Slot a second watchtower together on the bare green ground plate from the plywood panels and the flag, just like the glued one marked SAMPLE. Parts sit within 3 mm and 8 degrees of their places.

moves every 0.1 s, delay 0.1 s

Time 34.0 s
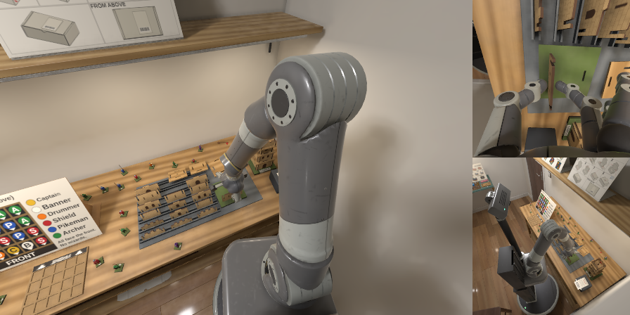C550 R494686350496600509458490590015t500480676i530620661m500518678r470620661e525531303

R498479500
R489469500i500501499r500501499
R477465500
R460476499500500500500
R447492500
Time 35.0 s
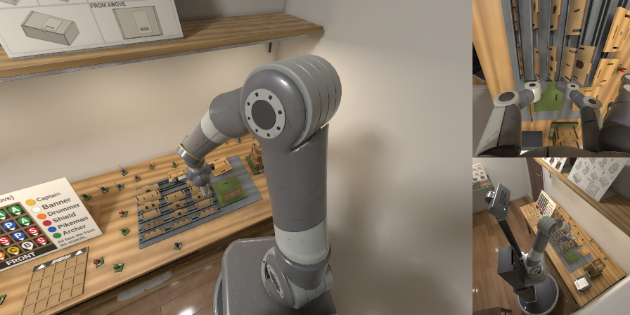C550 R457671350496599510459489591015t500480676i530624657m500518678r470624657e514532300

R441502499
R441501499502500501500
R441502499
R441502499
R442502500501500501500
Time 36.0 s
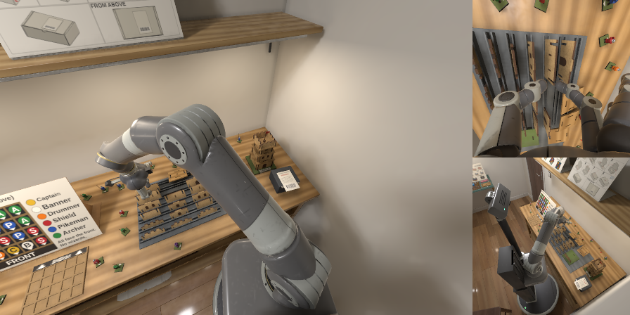C550 R394675348495599513461486591015t500480676i530625657m500518678r470625657e477557309

R493515500
R499509501
hold
hold
hold
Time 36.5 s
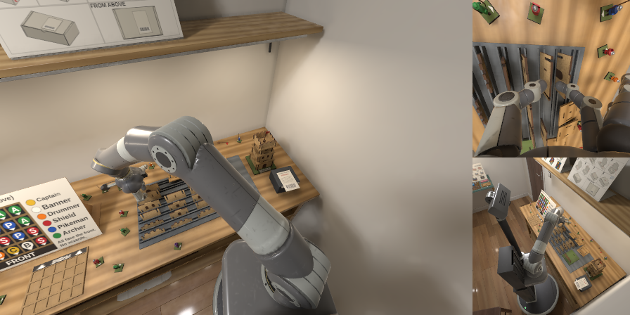C550 R388681348494599514461485591015t500480676i530625657m500518678r470625657e472562309

R501500500
hold
R501500500
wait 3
R501507500
R501515500
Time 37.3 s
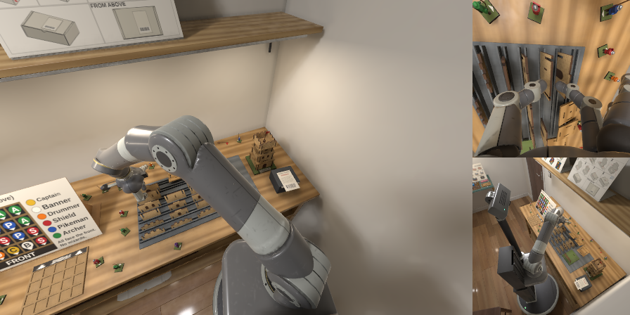C550 R388681348494599514461485591015t500480676i530625657m500518678r470625657e472562310

R500517500
R500514499
R502507494
R505500489t500504500m500496500
R505497488t500505500m500495500
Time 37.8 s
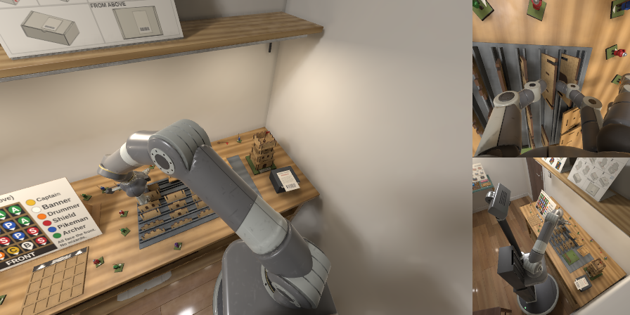C550 R389688347494599514461485591015t500480676i530625657m500518678r470625657e470565310

R504498490t500505500m500495500
R502500495t500505500m500495500
Rt500505500m500495500
Rt500505500m500495500
Rt500502499m500496498
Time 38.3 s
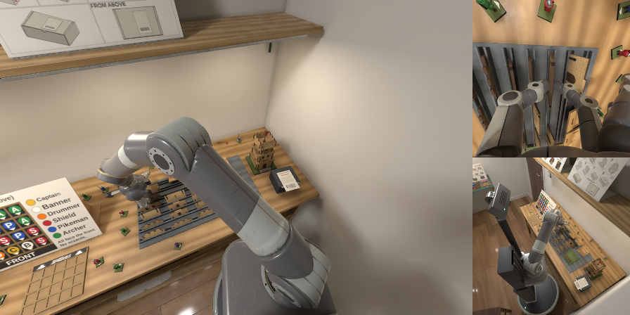C550 R390687344494599514461485591003t500486676i530625657m500512678r470625657e471562308

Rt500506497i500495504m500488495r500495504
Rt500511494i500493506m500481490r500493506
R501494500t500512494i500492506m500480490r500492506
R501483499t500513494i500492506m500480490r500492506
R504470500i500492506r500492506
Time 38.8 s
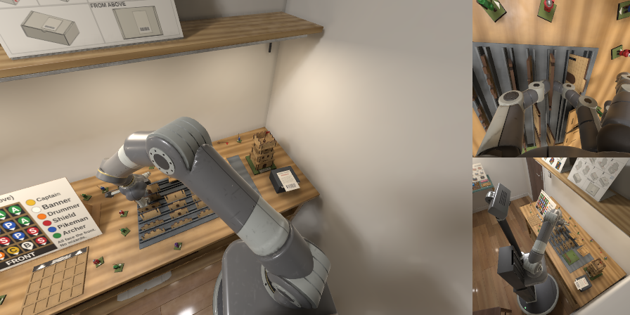C550 R390686344494599514461485591000t500488675i530618662m500510678r470618662e471562308

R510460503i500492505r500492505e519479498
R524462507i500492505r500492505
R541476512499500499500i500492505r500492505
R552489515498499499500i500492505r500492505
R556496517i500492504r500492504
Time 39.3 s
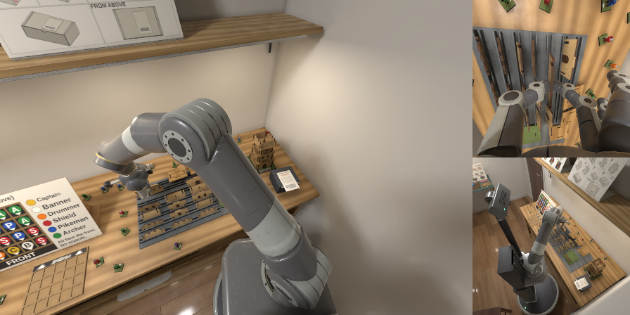C550 R401669346494599514461485591000t500488675i530607670m500510678r470607670e484549307

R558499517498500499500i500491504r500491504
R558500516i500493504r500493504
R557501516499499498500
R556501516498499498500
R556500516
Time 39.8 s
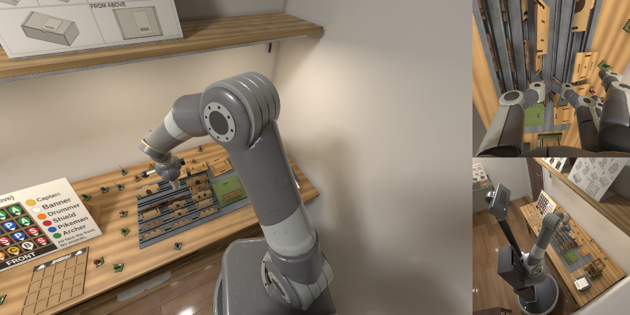C550 R432668356495599511459487590000t500489674i530596676m500507676r470596676e502539307

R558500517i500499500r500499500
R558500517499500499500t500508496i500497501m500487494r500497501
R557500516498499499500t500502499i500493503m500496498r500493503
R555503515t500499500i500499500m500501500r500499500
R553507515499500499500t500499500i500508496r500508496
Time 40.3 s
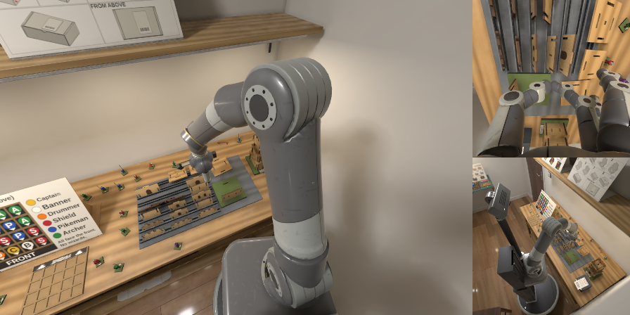C550 R464669365495600509458490590000t500489675i530592678m500507677r470592678e518533306

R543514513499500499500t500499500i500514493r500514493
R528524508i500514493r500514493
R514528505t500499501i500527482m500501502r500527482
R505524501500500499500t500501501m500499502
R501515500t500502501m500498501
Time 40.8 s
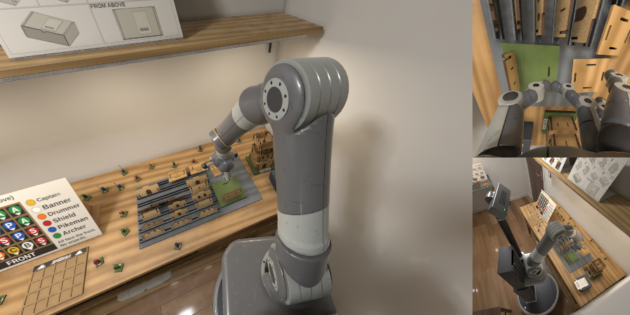C550 R484677370496600507458492590000t500487675i530605671m500509677r470605671e524535312

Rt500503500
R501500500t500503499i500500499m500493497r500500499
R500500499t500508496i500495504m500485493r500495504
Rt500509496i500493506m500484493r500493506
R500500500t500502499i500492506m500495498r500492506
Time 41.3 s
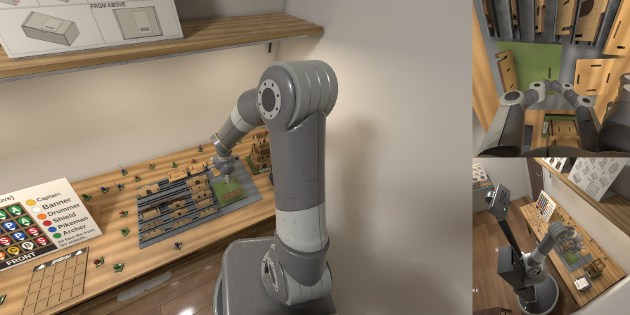C550 R485682371497600507458492590000t500489676i530623658m500507678r470623658e523537314

R500494500t500500499i500495503m500497498r500495503
R499485500t500496499i500501499m500503499r500501499
R489483495501500500500t500492500i500508494m500510500r500508494
R472488486503500501500t500491501i500509493m500512501r500509493
R458494479505501502500t500493501m500509501
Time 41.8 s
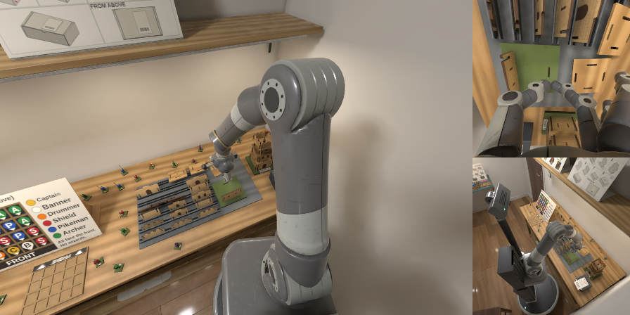C550 R482677370496600508458491590002t500485675i530619661m500510677r470619661e523535310

R452496477506501502500
R450498476506501503500t500499500m500501500
R449499475505501503500
R449500475505501503500t500501500m500499500e476502488
R450500476506500503500
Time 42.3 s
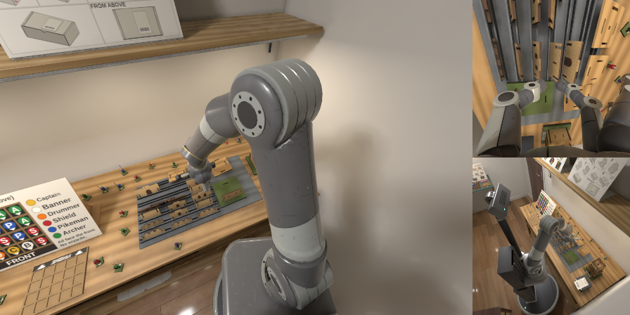C550 R456675357492598518460480590017t500479676i530625657m500519678r470625657e511533302

R450501475506500503500
R449501475506501503500
R450502476506501503500
R453504477506501503500
R458506479506500503500
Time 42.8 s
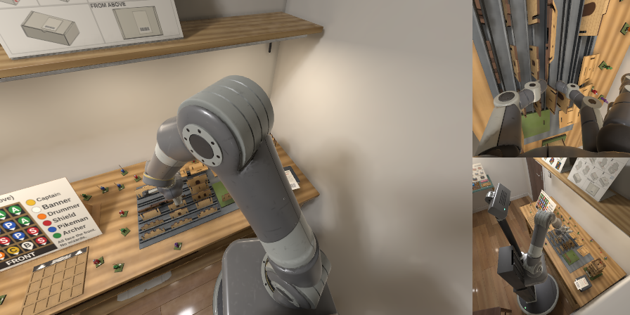C550 R428676344488595529463469588015t500480676i530625657m500518678r470625657e494536293

R465508482505500502500
R475510489
R486512496502500501500
R494510499
hold
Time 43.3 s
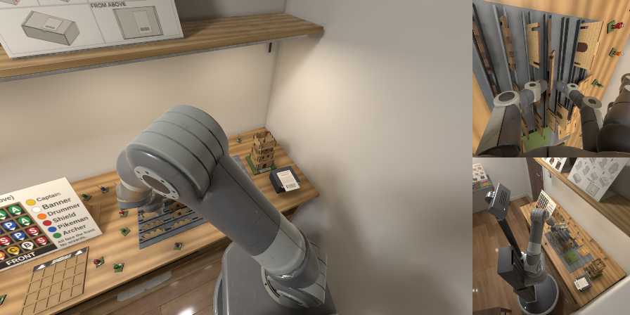C550 R411681336486592536465462585015t500480676i530625657m500518678r470625657e481542286

R500500500
hold
hold
R499507503
R498513506
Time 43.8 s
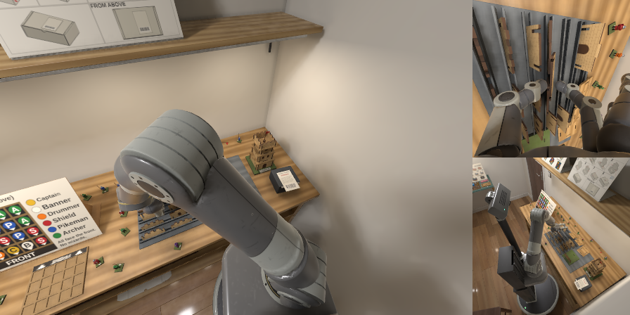C550 R410682336485592536465461585015t500480676i530625657m500518678r470625657e479543286

R498515506
R498512505
R498506505
R498500507t500504500m500495500
R498498506t500505500m500494500
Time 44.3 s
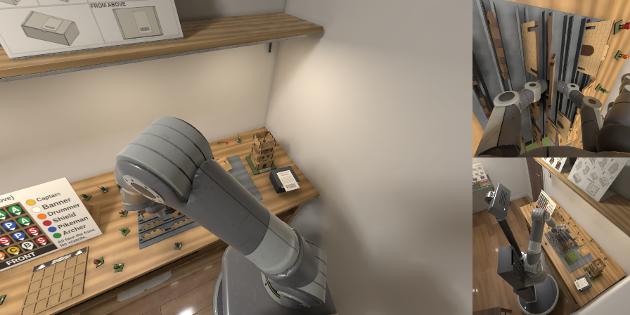C550 R409689338485592536465461585015t500480676i530625657m500518678r470625657e475547288

R499498505t500505500m500494500
R499498503t500505500m500494500
Rt500505500m500494500
Rt500505500
Rt500504498i500498502m500492496r500498502
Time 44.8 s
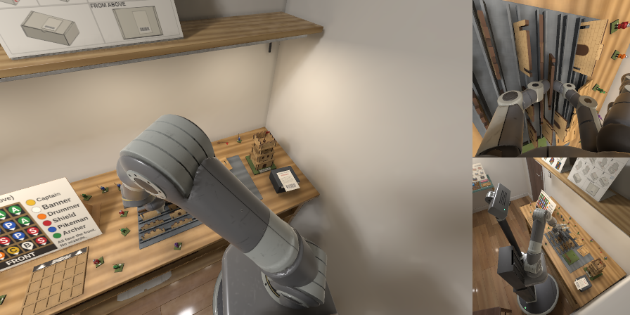C550 R408688341485592536465461585003t500485676i530625657m500511679r470625657e475548289

Rt500508496i500494505m500485492r500494505
Rt500512493i500493506m500478488r500493506
R500495500i500492506m500480490r500492506
R500484500t500513494i500492506m500480490r500492506
R503471500i500492506r500492506
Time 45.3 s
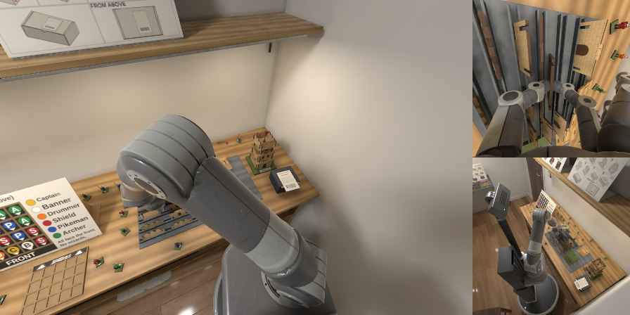C550 R408687341485592536465461585000t500487675i530618662m500509678r470618662e476547289

R507459502499500500500i500492505r500492505
R517459507498499499500i500492505r500492505
R533469513496499498500i500492505r500492505
R545483518495499498500i500492505r500492505
R552495521494499497500i500492505r500492505
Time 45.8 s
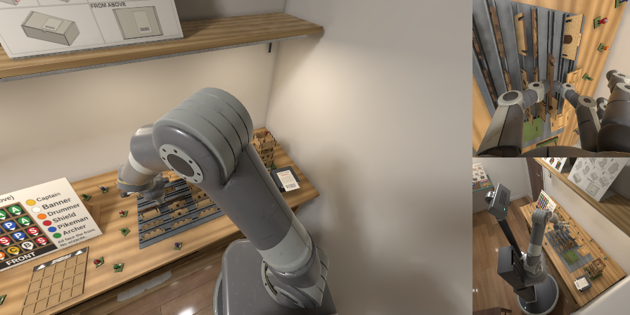C550 R416668344486593533464464586000t500487675i530606670m500509678r470606670e492537290

R554503522494499497500i500492504r500492504
R554505522494499497500
R554504521493499497500
R554504521493499497500i500498501r500498501
R554505522494499497500
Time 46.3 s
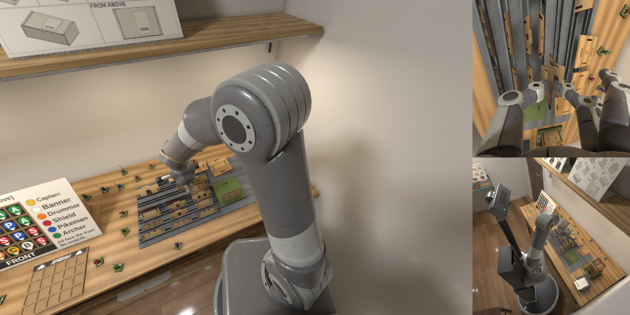C550 R446668356489597523460475588000t500487675i530596676m500509678r470596676e508532297

R554504521494499498500
R553504521494500498500
R551506520494499497500
R543512517495499497500
R530520513497500498500
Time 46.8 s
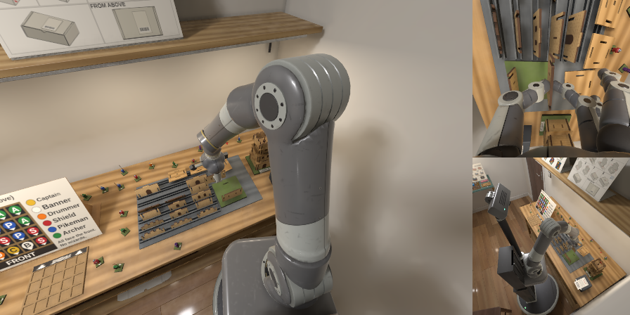C550 R475671367493599511457487589000t500487675i530595676m500509678r470595676e521532304

R518524508499500499500e504510521
R508521503
R502514500
hold
hold
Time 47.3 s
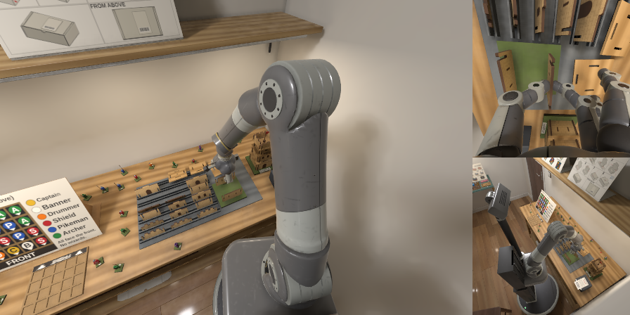C550 R484682371495600508457490590000t500487675i530595676m500509678r470595676e523537313

hold
hold
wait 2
R499500500
hold
hold
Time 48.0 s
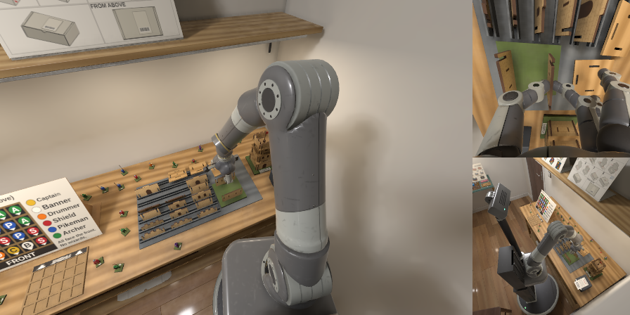C550 R484682371495600509457490590000t500487675i530595676m500509678r470595676e523537313

hold
hold
R500501499502501500500
R500503499
R500504500501500501500
R501505500
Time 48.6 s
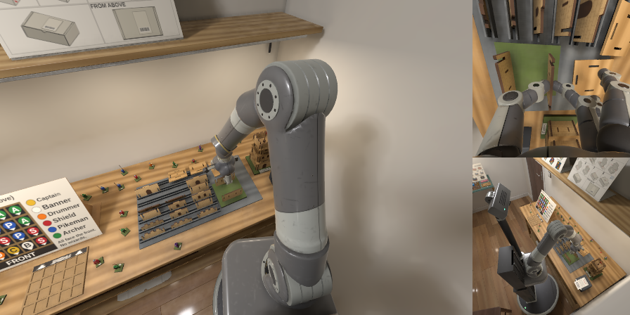C550 R484683371495599510457489590000t500487675i530595676m500509678r470595676e522536313

R500506500
R499505500
R500504500
R501503500
hold
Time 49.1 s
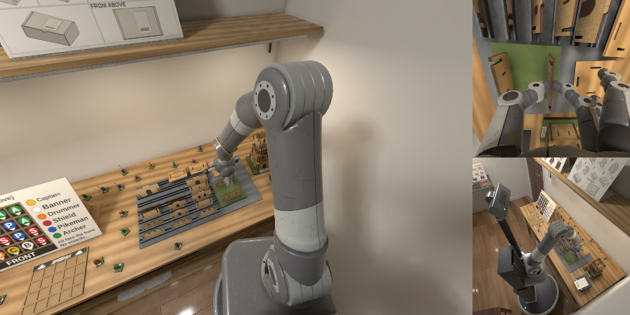C550 R484686371494599511458488590000t500487675i530595676m500509678r470595676e522538315

hold
Rt500507498m500489496
R500500500t500501500m500499500
Rt500498500m500501500
Rt500497500m500502500
Rt500496499m500503499
Rt500494500i500508496m500507500r500508496
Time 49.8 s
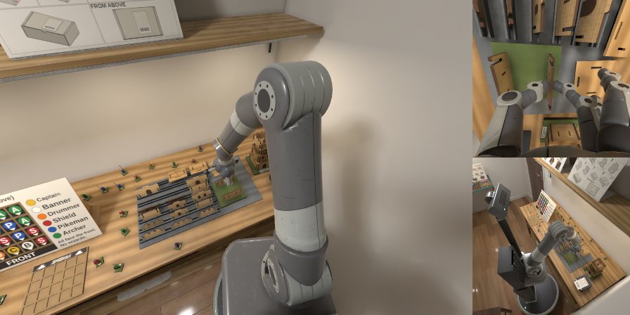C550 R484686371494599511458488590004t500484676i530595676m500512678r470595676e521538315

Ri500517491r500517491
Rt500498500i500519489r500519489
Ri500516489r500516489
Ri500513490r500513490
Rt500500501i500510492r500510492
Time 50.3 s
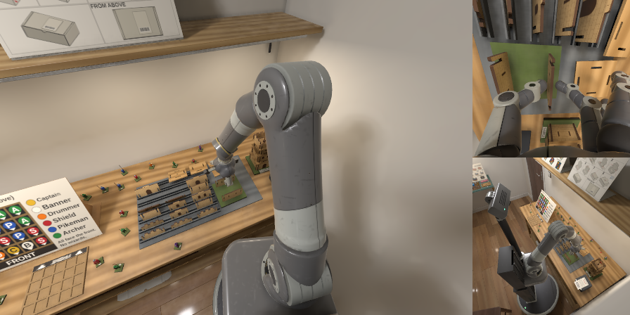C550 R484686371494599511458488590015t500480675i530615665m500518679r470615665e521538315

R500499500i500507494r500507494
R500494500
R500485500i500502498r500502498
R493476499
R480470497
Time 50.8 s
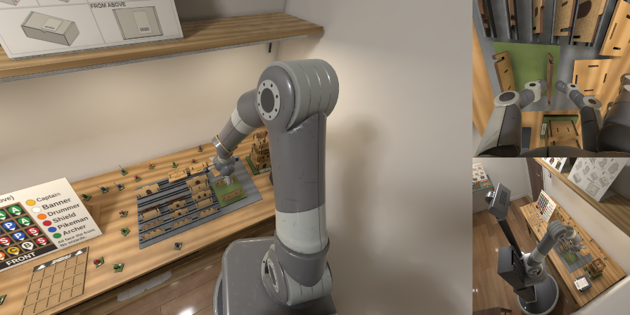C550 R484683371494599511458488590015t500480676i530624657m500518679r470624657e522536313

R465475496
R452487495500501499500
R445497493
R443499493501500500500
R444499493501500501500
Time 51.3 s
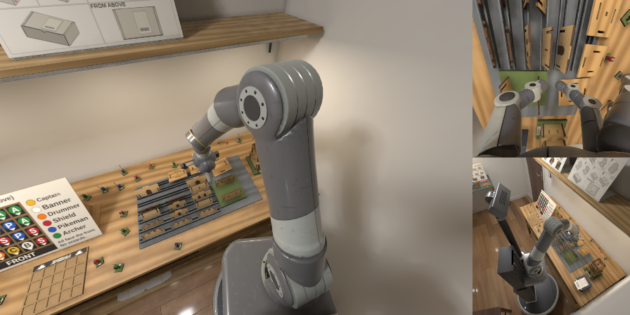C550 R463673368495599511458488590015t500480676i530624657m500518679r470624657e515535308

R443498493501501501500
R443499493
R443499493
R444499493
R444499493501501501500
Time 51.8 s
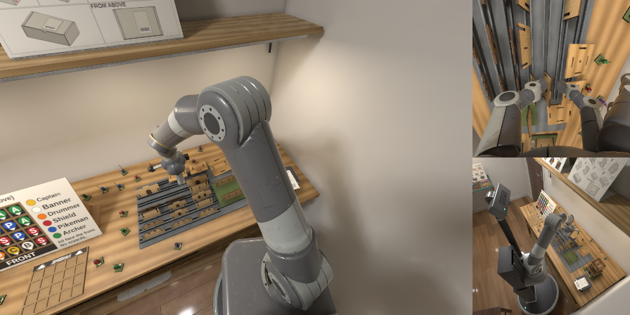C550 R428672364495599512459487590015t500480676i530624657m500518679r470624657e498543311

R444499493
R443498493
R445499493501500501500
R447501494
R454507495
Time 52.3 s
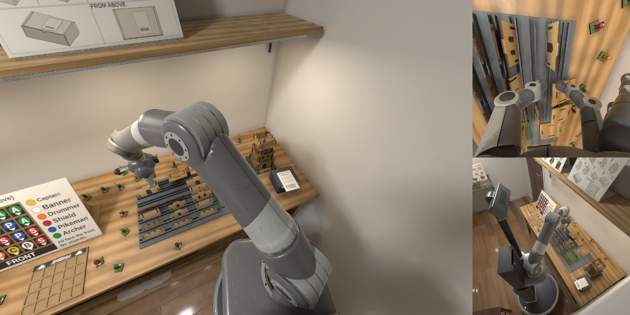C550 R397672360495599513461486591015t500480676i530624657m500518679r470624657e480555311

R467516496501500501500
R480521498
R492519499
R499514500
hold
